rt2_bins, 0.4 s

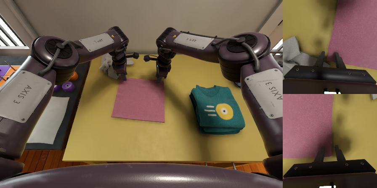R 641 -97 811, 5 10 -99, 100 0 5, 34. L 659 96 811, 5 -10 -99, -100 0 -5, 34. Base. Head 0 56. Camera 130 0 1416, 55 0 -83, 0 -100 0

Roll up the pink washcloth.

0 111 128 137 128 135 127 158 110 128 137 128 134 128 158 128 128 128 128 128
